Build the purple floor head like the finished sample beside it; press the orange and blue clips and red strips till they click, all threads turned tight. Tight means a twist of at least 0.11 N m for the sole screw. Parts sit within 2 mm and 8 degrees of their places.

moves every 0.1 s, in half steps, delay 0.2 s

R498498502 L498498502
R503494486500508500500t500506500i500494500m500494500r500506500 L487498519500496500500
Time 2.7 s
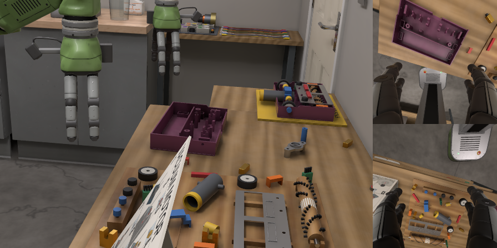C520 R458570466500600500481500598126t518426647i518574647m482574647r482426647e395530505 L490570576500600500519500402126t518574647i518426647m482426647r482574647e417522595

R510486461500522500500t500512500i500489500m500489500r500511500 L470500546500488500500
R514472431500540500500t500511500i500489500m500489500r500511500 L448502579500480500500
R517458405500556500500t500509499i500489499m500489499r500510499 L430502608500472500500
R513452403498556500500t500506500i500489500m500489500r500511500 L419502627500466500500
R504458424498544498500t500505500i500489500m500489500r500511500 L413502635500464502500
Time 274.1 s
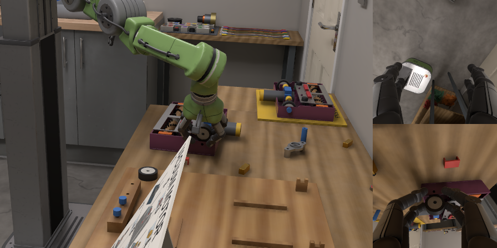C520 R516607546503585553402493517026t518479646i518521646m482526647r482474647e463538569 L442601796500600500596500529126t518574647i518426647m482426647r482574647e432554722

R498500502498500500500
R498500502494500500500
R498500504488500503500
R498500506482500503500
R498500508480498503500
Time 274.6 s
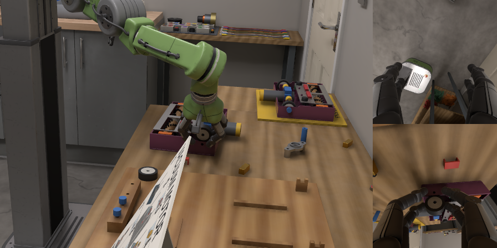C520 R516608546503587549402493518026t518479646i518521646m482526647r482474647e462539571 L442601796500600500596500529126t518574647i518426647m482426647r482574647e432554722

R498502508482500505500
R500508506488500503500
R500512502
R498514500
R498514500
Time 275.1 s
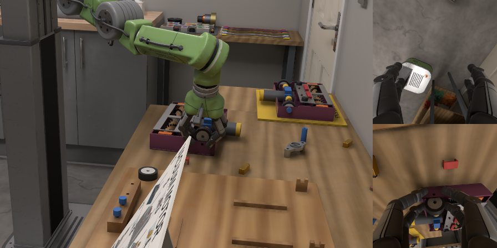C520 R516610547500593538402493518026t518479646i518521646m482526647r482474647e460543577 L442601796500600500596500529126t518574647i518426647m482426647r482574647e432554722

hold
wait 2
R498500500
hold
hold
Rt500496500i500504500m500463482r500537482
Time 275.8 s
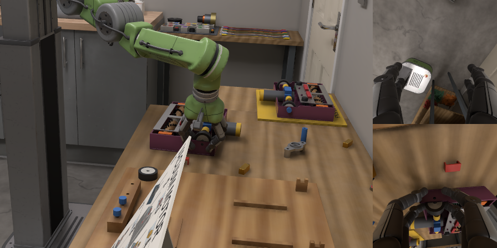C520 R516612547501592538402493518026t518479646i518521646m482526647r482474647e461544577 L442601796500600500596500529126t518574647i518426647m482426647r482574647e432554722

R498500500t500491500i500509500m500469485r500532485
Rt500488500i500512500m500473486r500528486
R498500500i500509500m500474487r500527487
Rt500496500m500476489r500525488
R498498500m500477490r500524489
Rm500478491r500523490
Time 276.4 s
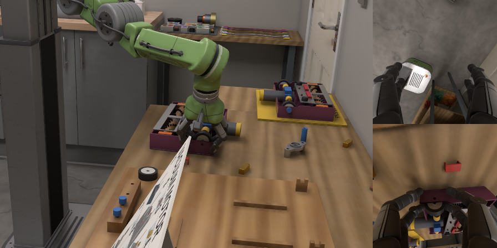C520 R516612547500592538402493518049t518467647i518532647m482526645r482473646e461544577 L442601796500600500596500529126t518574647i518426647m482426647r482574647e432554722

Rm500479492r500522491
Rm500480493r500521492
Rm500481494r500520493
Rm500483495r500519494
Rm500484495r500518495
Rm500485496r500517495
Rt500499500i500501500m500487497r500515496
Rt500498500i500502500m500490498r500513497
Rm500491498r500511498
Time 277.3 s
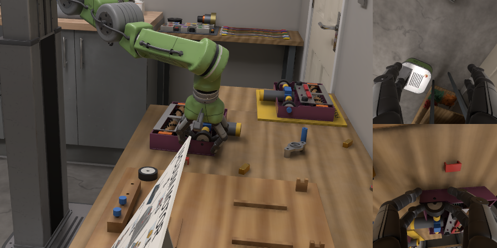C520 R516612547500593538402493518050t518467647i518533647m482526645r482473645e461544577 L442601796500600500596500529126t518574647i518426647m482426647r482574647e432554722

Rm500493498r500510498
Rm500494499r500508498
Rm500496499r500507499
Rm500497500r500506499
Rm500498500r500504500
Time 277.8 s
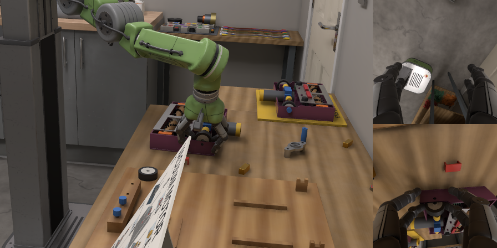C520 R516612547501593538402493518053t518465646i518535647m482527645r482472645e461544577 L442601796500600500596500529126t518574647i518426647m482426647r482574647e432554722

Rm500499500r500503500
Rm500501500r500501500
Rm500502500r500500499
Rm500503500r500499500
Rm500504500r500498500
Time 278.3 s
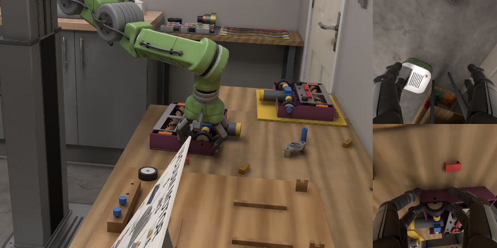C520 R516612547501593538402493518053t518465646i518535647m482529646r482472646e461544577 L442601796500600500596500529126t518574647i518426647m482426647r482574647e432554722

Rm500505501r500496501
Rm500506501r500495501
Rm500506501r500495501
Rm500505500r500496500
Rm500505500r500496500
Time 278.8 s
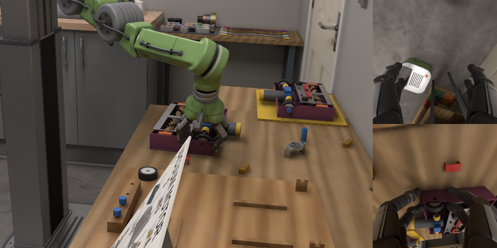C520 R516612547501593538402493518054t518465646i518535647m482533646r482468647e461544577 L442601796500600500596500529126t518574647i518426647m482426647r482574647e432554722

hold
hold
Rm500503501
Rr500501500
R498492500
R498482500
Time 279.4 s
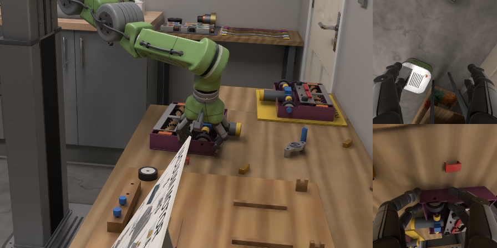C520 R516612547501592538402493518054t518465646i518535647m482535647r482464647e461544577 L442601796500600500596500529126t518574647i518426647m482426647r482574647e432554722

R498468502
R498458502
R498468502m500499499
R498486502m500498499
hold
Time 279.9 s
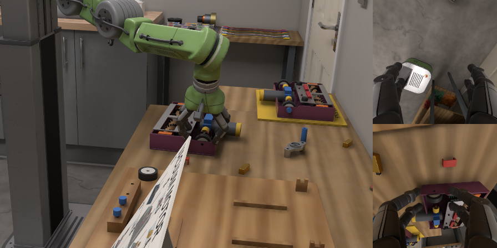C520 R516605547501593538402493518054t518465646i518535647m482538647r482465647e460542577 L442601796500600500596500529126t518574647i518426647m482426647r482574647e432554722

Rm500499500
R498496500
R496476500496502504500
R494456496489504511500
R477460475465510526500
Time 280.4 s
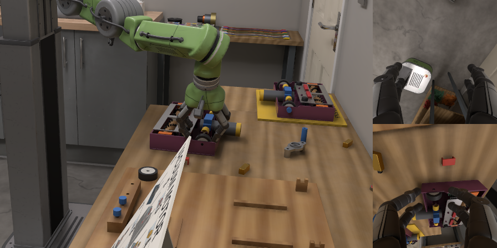C520 R516603547500593537402492519054t518465646i518535647m482536647r482465647e460541577 L442601796500600500596500529126t518574647i518426647m482426647r482574647e432554722

R454478454442518543500
R441490439429524550500
R436498431421524550500
R434502427416522549500
R434504425412522545500
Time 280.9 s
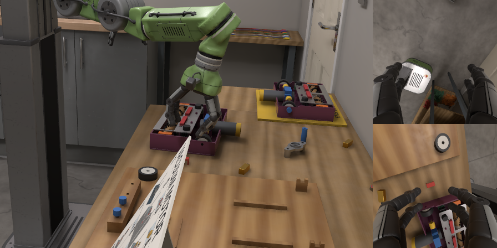C520 R503597533468594490413476544054t518465646i518535647m482536647r482465647e461539585 L442601796500600500596500529126t518574647i518426647m482426647r482574647e432554722

R434506425410518541500
R436510431412514537500
R451518447427508528500
R468524466447504519500
R483518483469500512500
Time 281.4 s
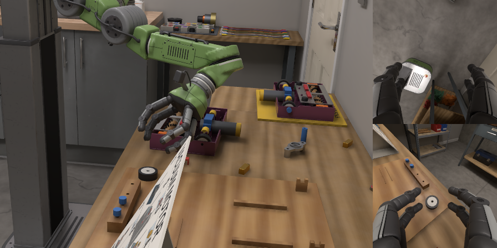C520 R487598514437550441429494570054t518465646i518535647m482535647r482465647e462550590 L442601796500600500596500529126t518574647i518426647m482426647r482574647e432554722

hold
hold
hold
R496500500
hold
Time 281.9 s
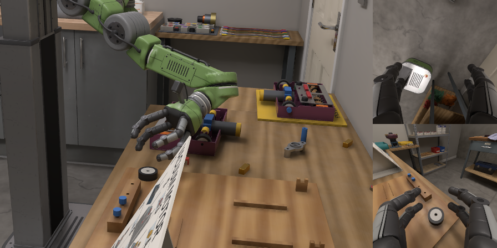C520 R485600511434538435429500571054t518465646i518535647m482535647r482465647e463552590 L442601796500600500596500529126t518574647i518426647m482426647r482574647e432554722

R496500498
R496500500
hold
hold
hold
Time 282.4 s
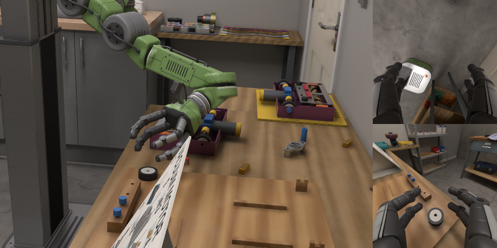C520 R484601511434538435429500571054t518465646i518535647m482535647r482465647e463552590 L442601796500600500596500529126t518574647i518426647m482426647r482574647e432554722

R500524504
R502550506500502500500
R502558504
R502550500
R498530500
hold
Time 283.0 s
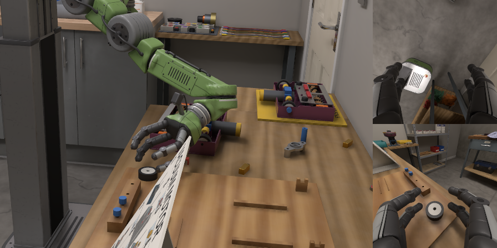C520 R485610512433537435430499572054t518465646i518535647m482535647r482465647e468552587 L442601796500600500596500529126t518574647i518426647m482426647r482574647e432554722

R496500502
hold
hold
hold
R502498500
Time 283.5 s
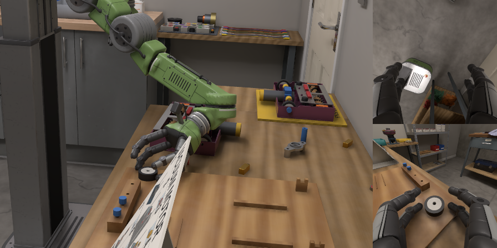C520 R485613512434538435430500571054t518465646i518535647m482535647r482465647e468552587 L442601796500600500596500529126t518574647i518426647m482426647r482574647e432554722

hold
hold
hold
Rt500505500i500494500m500494500r500506500
R500500500t500511500i500489500m500489500r500511500
Rt500512500i500488500m500488500r500512500
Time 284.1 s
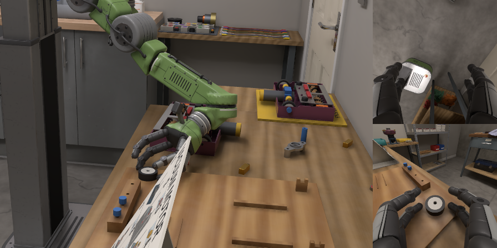C520 R485613512434538435430500571054t518465646i518535647m482535647r482465647e469552587 L442601796500600500596500529126t518574647i518426647m482426647r482574647e432554722

Rt500502499i500497499m500497499r500503499
Rt500506497i500489496m500487496r500513496
R498496502t500513495i500479492m500475491r500524491
R498478502t500520493i500472488m500467487r500533487
R498458500i500479491r500532487
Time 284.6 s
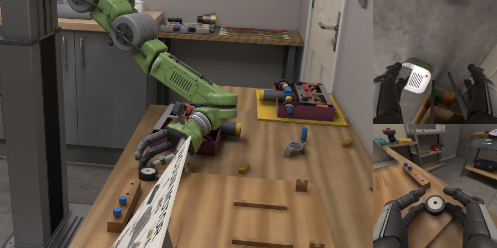C520 R485613512434538435430500571028t518477645i518521644m482528646r482473646e469552587 L442601796500600500596500529126t518574647i518426647m482426647r482574647e432554722

R496448500t500507497i500491496
R496444502498500498500t500501500i500500501m500472489r500528489
R500444508494502492500t500494503i500509505m500482495r500518495
R507446518489508483500t500487504i500517507m500492498r500508498
R521462553478518463500t500488504i500516506m500493499r500507499
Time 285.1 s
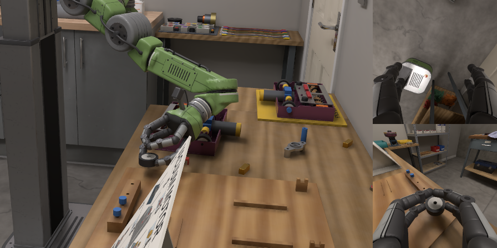C520 R485601512435538435430501571000t518490641i518503638m482527646r482474646e463552591 L442601796500600500596500529126t518574647i518426647m482426647r482574647e432554722

R535480590467526446500t500499500i500501500m500482495r500518495
R542492614465530436500t500512495i500484492m500471489r500529489
R546496620464534432500t500516494i500479490m500468487r500532487
R549498622464538432500t500510496i500486493
R549498622466542432500t500503499i500495498r500531487
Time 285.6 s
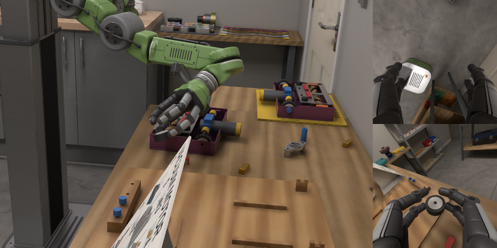C520 R494595533442551436455546577004t518487642i518507640m482527646r482474646e458555602 L442601796500600500596500529126t518574647i518426647m482426647r482574647e432554722

R547500622470544431500t500497501i500504503m500477492r500522492e504494538
R546500620472546433500t500490504i500513506m500487497r500512497
R548500620474548433500t500485505i500521507m500497499r500503499
R549500622476550433500t500493503i500509504m500487497r500512497
R549498622479552435500t500507497i500491496m500476492r500523492
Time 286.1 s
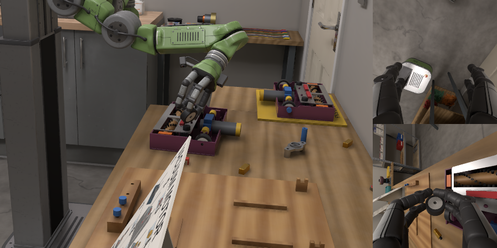C520 R507595565455565439524575562009t518485643i518510642m482527646r482474646e459554613 L442601796500600500596500529126t518574647i518426647m482426647r482574647e432554722

R547498622482554435500t500517493i500478490m500468487r500532487
R546498620484554435500m500468487
R546500620487556437500t500506497i500491495
R546506616489558439500t500500501i500500501m500473490r500527490
R542514608493556440500t500493503i500509504m500483495r500517495e520506539
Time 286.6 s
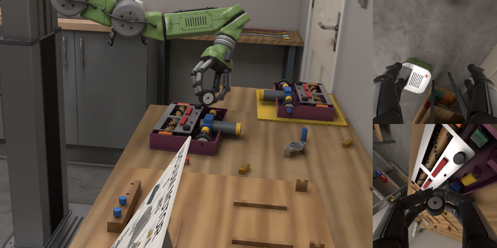C520 R521595598471577444585548522000t518491640i518503638m482527646r482474646e463547623 L442601796500600500596500529126t518574647i518426647m482426647r482574647e432554722

R530526580495546452500t500487505i500518507m500493499r500507499e511510527
R519534551498534466500r500507498
R507524522499518480500t500499500i500501500m500482495r500517495
R502508504t500513495i500483492m500471489r500528489
Rt500516494i500478490m500468487r500532487
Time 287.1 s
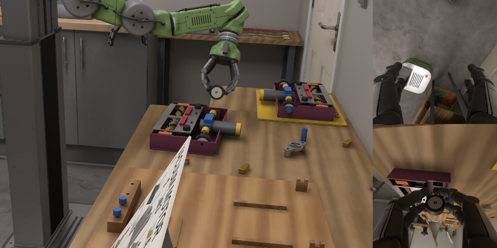C520 R529601620483584449598509482023t518479645i518518645m482528647r482473646e466551630 L442601797500600500596500529126t518574647i518426647m482426647r482574647e432555722

R498500498502500500500t500511495i500485493m500468487
Rt500503499i500496499m500470488r500530488
Rt500496502i500505503m500478493r500522493
R498502500t500489504i500514506m500488497r500511497
R498518500t500485504i500521507m500497499r500503499
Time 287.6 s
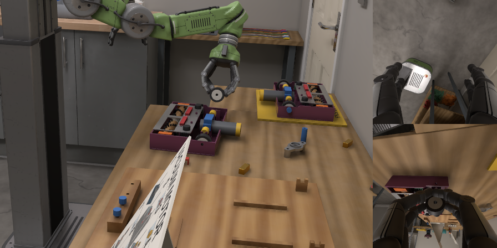C520 R530601620484585449598507481000t518490641i518503638m482527646r482474646e466551630 L442601796500600500596500529126t518574647i518426647m482426647r482574647e432555722

R498532502t500493502i500511503m500490497r500510497e500510500
R498528502t500505498i500494497m500480493r500520493
R498514500502500498500t500516494i500478490m500469488r500531488
R498504498t500515494i500479491m500468487r500532487
R498500498t500508496i500488494
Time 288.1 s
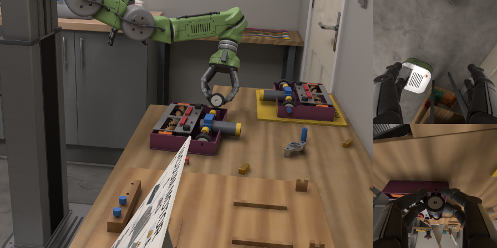C520 R530607621483585449598507481015t518483644i518514642m482527646r482474646e466553630 L442601796500600500596500529126t518574647i518426647m482426647r482574647e432555722

R498500500t500501500i500499501m500473490r500527490
R498498502t500494503i500508505m500482495r500518495
Rt500487505i500517507m500493499r500507499
hold
R498500498t500499500i500501500m500483495r500518495
